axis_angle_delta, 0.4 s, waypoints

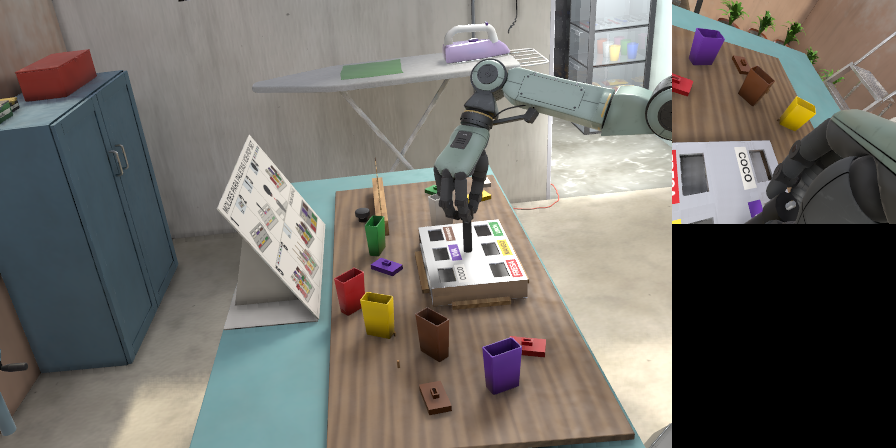R 570 -275 150, -1 0 -100, 83 56 -1, 17, tips 19 38 148, 31 74 150, 7 75 149, -13 49 72. Base. Camera 986 843 724, -12 -89 -44, -97 19 -12

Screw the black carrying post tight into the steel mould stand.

position: -0.1 0.1 0.0; rotation: 0.00 -0.01 -1.00 35.1; gripper: 0.3; thumb: 0.3 1.7 -0.5; index: -0.2 -1.0 -0.3; middle: 0.0 -0.8 -0.3; ring: 0.0 0.1 -0.3
base: 0.0 0.0 0.0
